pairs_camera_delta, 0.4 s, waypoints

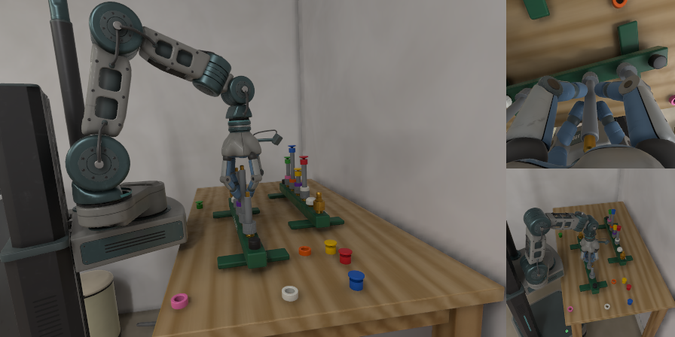R -25 61 756, 6 99 16, -77 15 -62, 22, tips 0 -20 157, 21 0 157, 0 21 157, -21 0 157. Base. Camera 1150, -6 -99 -16

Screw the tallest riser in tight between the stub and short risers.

position x=+0 y=-1 z=+0 rotation rx=-0.4 ry=-6.4 rz=-1.0 grip=+4 thumb thumb_x=+0 thumb_y=-3 thumb_z=+1 index index_x=+1 index_y=+0 index_z=+0 middle middle_x=+0 middle_y=+1 middle_z=+0 ring ring_x=-1 ring_y=+0 ring_z=+0 | base forward=+0 left=+0 turn_left=+0.0
